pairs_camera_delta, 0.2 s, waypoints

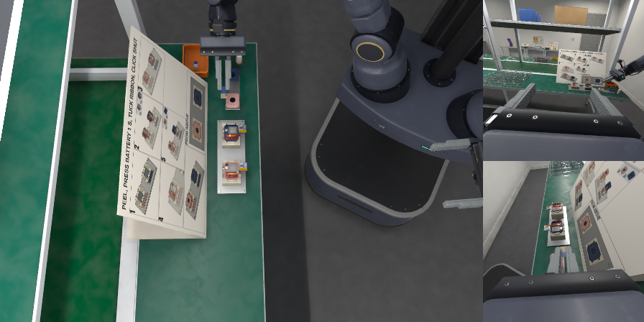R -45 -192 1186, 1 96 27, -100 1 -2, 9. L 407 28 945, -100 9 3, -7 -94 35, 110. Base. Camera 1134, 1 -33 -94

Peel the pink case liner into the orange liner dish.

R: position x=-12 y=-47 z=+19 rotation rx=+0.1 ry=+0.0 rz=-0.1 grip=-3 | L: position x=+0 y=+0 z=+0
